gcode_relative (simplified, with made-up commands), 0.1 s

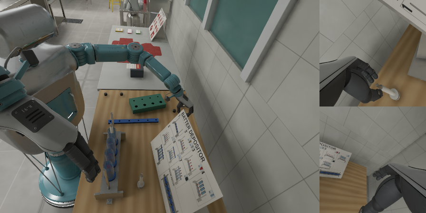R 553 -249 542, 0 0 -100, 100 0 0, 96, tips 15 -12 123, 21 106 124, 4 106 125. L 661 397 132, 0 0 -100, -98 -18 0, 27, tips 15 -26 124, 24 -68 126, 7 -68 126. Base. Camera 750 -346 856, -23 69 -69, 91 41 11

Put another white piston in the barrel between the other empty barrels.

T2 G91 G1 X-0.1 Y-0.2 Z-10.0 A0.0 B0.0 C0.0 S26.4
T2 M100 (thumb) -0.1 -1.4 0.0
T2 M100 (middle) 0.0 2.0 0.0
